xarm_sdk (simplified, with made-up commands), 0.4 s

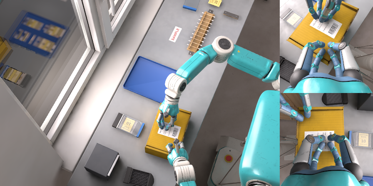R 523 94 106, -3 64 -76, 72 -52 -46, 14, tips 0 -14 123, 13 0 123, 0 13 123, -14 0 123. L 456 169 106, 38 -61 -70, -33 -79 51, 13, tips 0 14 123, 14 0 123, 0 -12 123, -14 0 123. Base. Camera 369 661 1808, 17 -36 -92, -93 -36 -3
right.set_servo_cartesian([523.3, 93.7, 106.4, -148.8, -26.7, 39.0])
right.set_gripper_position(91)
right.move_thumb(0.0, -13.6, 123.2)
right.move_index(13.4, 0.0, 122.8)
right.move_middle(0.0, 13.3, 122.7)
right.move_ring(-14.4, 0.0, 123.1)
left.set_servo_cartesian([456.1, 168.8, 106.0, 143.7, -30.2, -2.4])
left.set_gripper_position(84)
left.move_thumb(0.0, 13.9, 123.3)
left.move_index(13.8, 0.0, 123.2)
left.move_middle(0.0, -12.1, 122.5)
left.move_ring(-13.6, 0.0, 122.9)
base.move(0.0, 0.0, 0.0)

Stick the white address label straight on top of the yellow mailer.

right.set_servo_cartesian([531.4, 122.1, 101.4, -148.9, -26.1, 38.9])
right.set_gripper_position(192)
right.move_thumb(0.0, -13.7, 123.2)
right.move_index(13.7, 0.0, 123.0)
right.move_middle(0.0, 28.4, 127.6)
right.move_ring(-14.4, 0.0, 124.0)
left.set_servo_cartesian([455.6, 168.8, 101.2, 143.8, -30.0, -2.5])
left.set_gripper_position(108)
left.move_thumb(0.0, 13.5, 122.7)
left.move_index(13.6, 0.0, 122.7)
left.move_middle(0.0, -16.1, 124.5)
left.move_ring(-14.0, 0.0, 123.0)
